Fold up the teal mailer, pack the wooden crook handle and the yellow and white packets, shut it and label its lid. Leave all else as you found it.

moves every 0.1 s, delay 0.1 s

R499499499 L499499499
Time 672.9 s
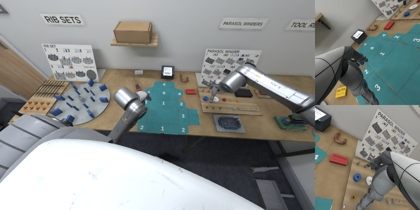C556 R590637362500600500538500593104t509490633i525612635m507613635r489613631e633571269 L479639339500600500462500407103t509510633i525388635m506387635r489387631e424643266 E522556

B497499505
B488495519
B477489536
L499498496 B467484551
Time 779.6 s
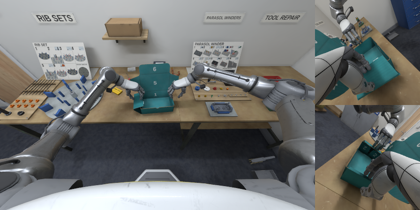C552 R530635373489599500401489498034t514525634i524576635m507575635r489576631e616570311 L464634369511599501401511491034t514474634i525425635m506424635r488423632e393610296 E500552

R500516499e496506501 L499516499
R501517499i501501501 L499518500i500499501
R502517500m500503504 L499519500m500500501
L499519500
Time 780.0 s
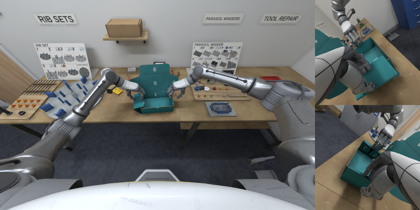C552 R530636375487599501401487498032t514525634i524574634m506573632r489576631e615572313 L464635370513599502401513491033t514474634i525425634m506424635r488423632e394611297 E500552

R502514500m500504505 L499516500
R502505500i501503502m500505506 L499507500i501498502
R502497500 L499499500
R502492499i501503501m500505505 L499493499
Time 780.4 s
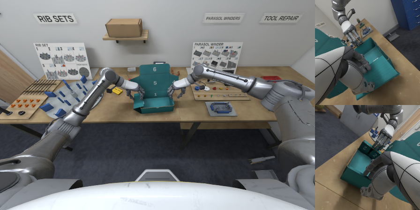C552 R530635374487599500401488498033t514525634i525576636m507574634r489576631e615571312 L464635370513599501401513491033t514474634i525424635m506424635r488423632e394611297 E500552

R501490498i500500499 L499489498i500499501
R500491497i499499499 L500490497i499501500
Rm500498498 Li499501499
Rm500497497
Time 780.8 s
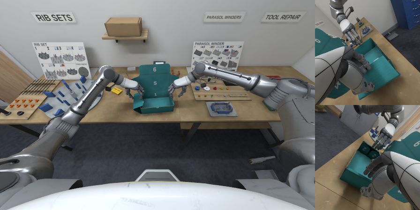C552 R531632372489599500401489498036t514525634i525576636m507579638r489576631e617568311 L464632368510599501401510491034t514474634i525424636m506424636r488423632e393609296 E500552

hold
hold
R500502500500500505500t500501501i500498500m500499500r500499500 L492497497501497489500t500502500i500498500m500498500r500498500
R500504500500499510500t500505499i500496499m500498499r500498500 L484495495502495479500r500499500
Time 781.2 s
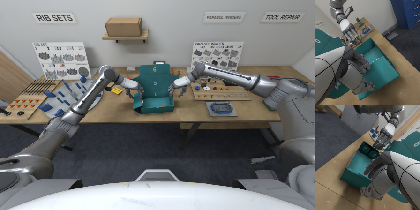C552 R531632373488599500401488498034t514525634i525576636m507576636r489576631e616568311 L464631368512599501401512491034t514474634i525424635m506424636r488423632e393609296 E500552

R499506499500498511500t500501500i500498500m500498500r500499500 L481498495503496473500t499505500i500495500m500495500r500496500
R499506500499498511500t500501500m500499500r500498500 L483502498504499472500t500501500i500499500m500499500r500499500
R500507501499498511500t500507499i500496500m500498500 L487507500504500474500t499503500i500497500m500497500r500496500
R501507501500498509500t500500501i500499500m500499500r499500500 L492509500503500478500t500501500i500499500m500499500r500499500
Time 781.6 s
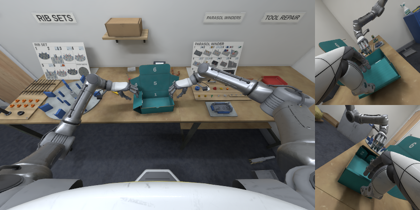C552 R530634373472596498404472495030t515528634i525574636m507574635r489574631e617576308 L458631368549587507414549488041t514478634i525421635m506421636r488420632e390617284 E500552

R500508499500499506500t500499500r500499500 L497510499502499482500t499504500i500496500m500496500r500496500
R500508498e495505502 L499511500502499486500t500501500i500499500m500499500r500500499
Re496501503 L503512501502500490500t499504500i500497500m500497500r500497500
L507511501501500494500t500501500i500499500m500499500r500499500
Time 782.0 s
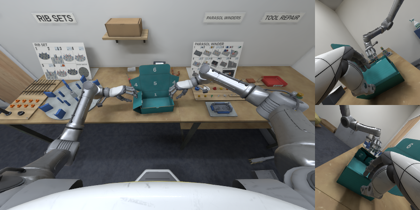C552 R530637374464593498407464494028t515528634i525573635m506573634r489573631e616581307 L457635368569572510429570490046t513480634i525418635m507418636r488418631e395624279 E500552

L512507502500500498500t499504500i500496500m500496500r500496500
L516503503499500502500t500501500i500499500m500499500r500499500
Rm500499502 L517501503499500504500t499504500i500496500m500496500r500496500
L517500502500500505500t500501500i500499500m500499500r500499500
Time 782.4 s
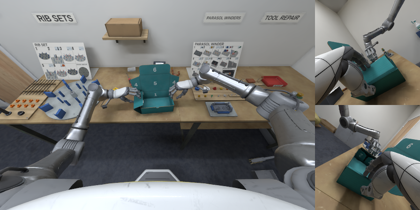C552 R530637374464593498407464494029t515528634i525573636m507573634r489573631e616581307 L463638370570570510430571490052t513484634i525415635m507415636r488415631e399626280 E500552

L516501502500500505500t499505499i500496500m500496499r500496500
Rm500499502 L515502502499500505500t500502499i500499500m500499499r500499500
L514502502499500507500
Rm500499503 L513502502499500509500t500499500i500502500m500502500r500502500
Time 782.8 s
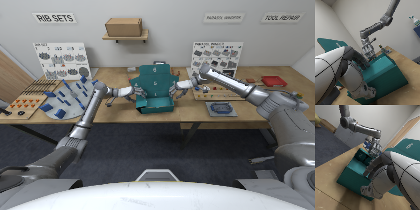C552 R530636374464593498407464494028t515528634i525573636m507573635r489573631e616581307 L469639371565576509425565489061t512489633i525412635m507412635r488412631e401626282 E500552

L510502502499500510500t500494500i500502500m500501500r500504500
L507503502499500511500t501484499i500507499m500503499r500505500
L505504501498500513500t502473496i499513498m500506499
L505503501498500514500t501477497
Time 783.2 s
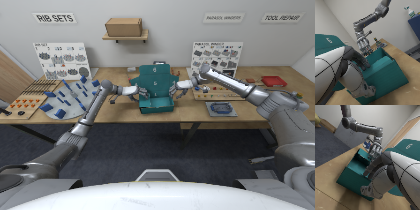C552 R530636374464593499407464494028t515528634i525573636m507572636r489573631e616581307 L473641372551586507415552488049t513481633i525417635m507414634r488416632e401623286 E500552

L503502501499500510500t500486498i500508499m500506500
Rm500501502 Lt499494500i500501501m500502501r500504500
Lt499496500i500499501r500505500
Lt499495499
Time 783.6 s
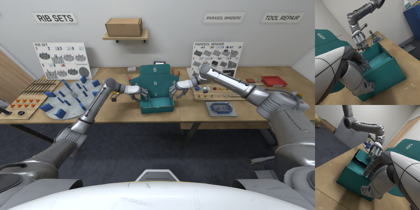C552 R530636374464593499407464494028t515528634i525573636m507572636r489573631e616581307 L473642372541591506410541488037t514475633i524424635m507420635r488419632e400621289 E500552

Lt500497499i500499500
Rm500501501 Lt499499500i500498500m500499500
Lt499500500i500497500m500498500
Rm500501501 Lt499501500
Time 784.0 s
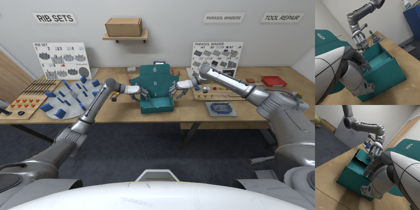C552 R530636374464593499407464494028t515528634i525573636m507573635r489573631e616581307 L473642372541591506410541488040t514477634i524422635m507419635r488422632e400621289 E500552

Li501498500
Lt500501500
Li500499500
L501501499500500502500
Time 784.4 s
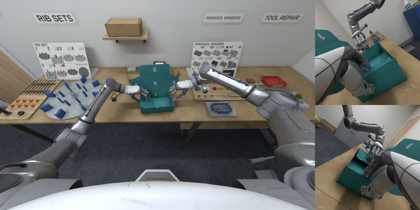C552 R530636374464593498407464494028t515528634i525573636m507573635r489573631e616581307 L473642372541591506410541488044t514479634i525419635m507418635r488422631e400621289 E500552

L502504499499500509500t500501500i500499500m500499500r500499500
Rm500500502 L503507500498500515500i500501500m500502500r501500500
L502508500497500517500t500492499i500503500r500501500
L500508500497500517500t501492499
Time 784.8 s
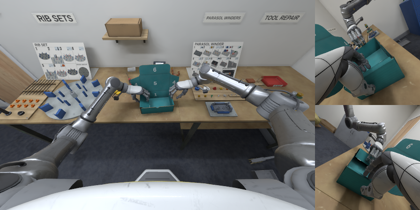C552 R530636374464593498407464494028t515528634i525573636m507573635r489573631e616581307 L473644372526596504404527487045t513481634i525419635m507419635r489421631e400619291 E500552

L499507500498500515500t500493500
L498507500499500512500t500494500i500504500m500502500r500502500
L497506499499500510500t499494500i500505500m500503500
L496504499499500508500t500492499m500504500
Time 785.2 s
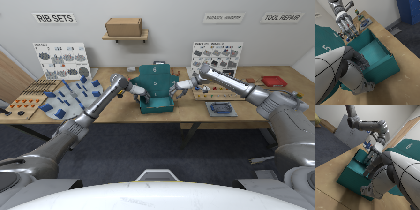C552 R530636374464593498407464494028t515528634i525573636m507573635r489573631e616581307 L472648372506600501401506486034t515472633i525423635m507421635r488423631e401615297 E500552

L497502500499500505500t500493498i500505499m500504499r500502500
L499502500500500504500t500494498i500505499m500504499
Rm500500502 L501501500500500504500t500495499i500505499m500504499r500502500
L501501499500500504500t499495499r500502499
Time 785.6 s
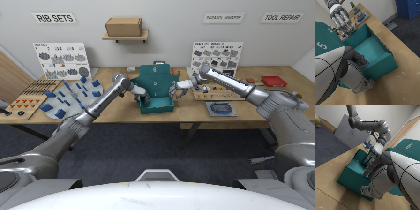C552 R530636374464593498407464494028t515528634i525573636m507573635r489573631e616581307 L471649372497600500401497486023t516466632i525428634m507426634r488425631e401613299 E500552

Rm500500503 L501501499499500503500t500493499i499504500m500502500r500502499
Lt500491498i499505499m500503500
L500501500t500490498i499505499m500503500
L499501500501500497500t500488497i500506499m500504500
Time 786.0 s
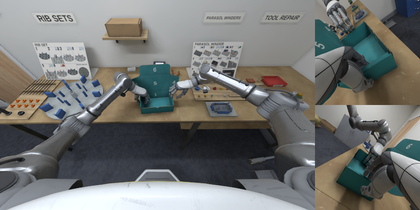C552 R530636374464593499407464494028t515528634i525573636m507572636r489573631e616581307 L471649372494600499401494486018t516464632i524431634m507429634r488427630e402612300 E500552

L498500499502500491500t500488497i500506499
Rm500501502 L497500499502500485500t500487496i500506499m500504499r500501500
L497500499502500483500t500485495i499506498m500504499
Rm500501501 L497500499502500483500t500485495i499507498m500504499
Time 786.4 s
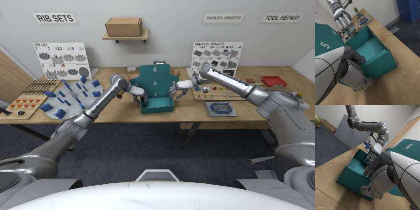C552 R530636374464593499407464494028t515528634i525573636m506572636r489573631e616581307 L470649372509600501401509486010t517460632i524435634m507433634r488428630e400614296 E500552

R500508499 L497499499502500484500t500484494r500501500
L498499499502500484500t500484494i500506498m500503499
L499499499503500484500t499484494i499507498m500504499r500502500e504512488
Rm499502502 L499499499502500486500t499484494i499508497
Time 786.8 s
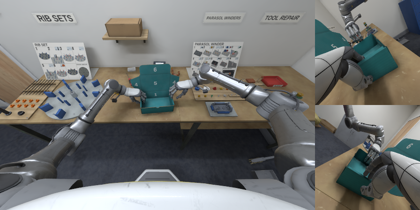C552 R530636374464593498407464494028t515528634i525573636m507572635r489573631e616581307 L469649372531595504406532487005t518457631i524436634m507435634r488429630e398619290 E500552

L499499499501500490500t499483493i499510497m499505498r500502500
Rm499502503 L500498500501500494500t499482493i499511496m499507497r500502500
Lt499481492i499512496r500502500
Lt499479491r500502500
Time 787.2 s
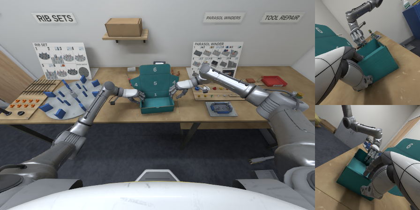C552 R530636374464593498407464494028t515528634i525573636m506573635r489573631e616581308 L469649371542591506410542488005t517457632i525436634m506436634r488432630e399622286 E500552

Rm500502503 Lt500478491i498512496m500507497r500502500
Lt500477490r500503499
L501499500500500501500t500476489i498513495m500507496
L503500500498500511500t500475488i499514495m500508496
L505500500497501521500t500474488
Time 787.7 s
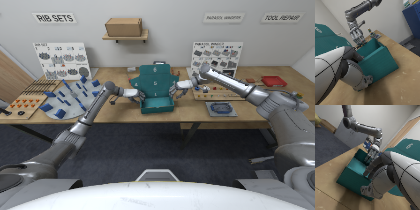C552 R530636374464593498407464494028t515528634i525573636m506573635r489573631e616581308 L469649371538592505409538487004t518457632i524437634m506436634r488433630e399621287 E500552

L507501500497500525500t499474488
L506503500497500524500t499474487
L506505500497500522500t499474487r500502500
L504506500497500518500t499473487
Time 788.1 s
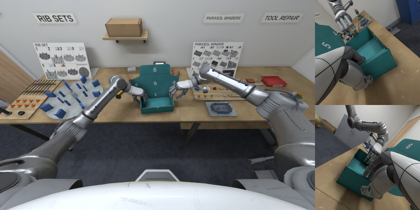C552 R530636374464593499407464494028t515528634i525573636m506572635r489573631e616581308 L469649372504600501401504487003t517458632i525438634m507437633r489435630e399615296 E500552

Rm500503502 Lt499473487i498511496m499506498
L501505500499500503500t499472486m499505498r500502500
L500505500500500501500t499472486
Lt499471486i498510496
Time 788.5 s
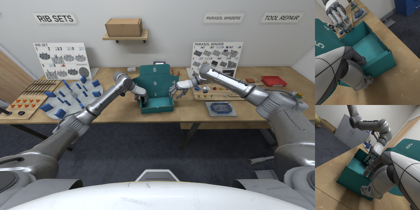C552 R530636374464593499407464494028t515528634i525573636m506573635r489573631e616581308 L470649372492600499401492487003t517458632i525439634m506438632r489437630e402611301 E500552

R499503497 Lt499472486r500502500
R500492493m500502503 Lt499472486
R494481488500500497500i500501500m500502502r500501500 Lt499472486m500504499
R478475483503500495500m500499499 Lt498472486r500503499
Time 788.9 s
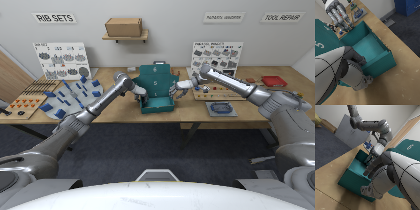C552 R530634372465594498407465494030t515528634i525573636m506575638r489573631e617580307 L470649372492600499401492487003t517458632i524439633m506438632r488437630e402611300 E500552

R461481479505500493500t500499500i500501500m500499498r500502500 Lt498472486
R449490478506500491500i500501500e487482517 Lt498472486
R443496478507501490500t500498500i500501500m500501499e478482523 Lt498472486
R440498478508501490500i500501500 Lt498472486
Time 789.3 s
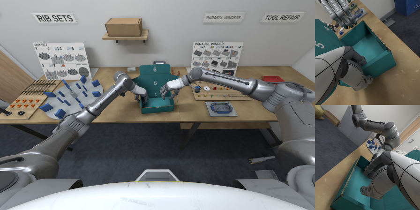C552 R512628364476597505403477492030t515528634i525574636m506574636r489575631e616572310 L470649372492600499401492487003t517458632i524439633m506438632r488437630e402611300 E500552

R442499478507501491500i500501500r500501500 Lt498472486
R444502481506501493500t500499500i500501500m500501500 Lt497472486
R450505487505500495500 Lt497472486
R460508494503500497500 Lt497472486
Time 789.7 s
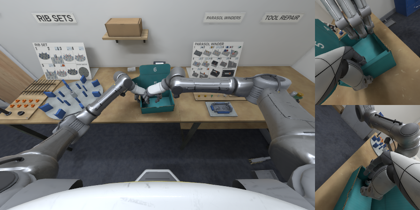C552 R488628356489598514401490492033t515526634i525575636m506575635r489576631e602570321 L470649372492600499401492487003t517458632i524439633m506438633r488437630e402611300 E500552

R472511499 Lt497472486
R486513500 Lt497472486r500504499
R496514500 Lt496472486i499510496
R500512499 Lt496472486
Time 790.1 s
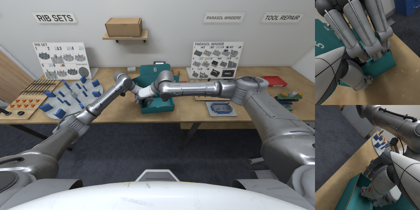C552 R478633355491598516401492492034t515526634i525575636m506576635r489576631e590575324 L470649372492600499401492487003t517458632i524439633m506438633r488437630e402611300 E500552

R501509500501500500500 Lt496472487
R502511500 Lt496473487r501505498
R502512500 Lt496473487i498509497
Ri501502501 Lt496472487
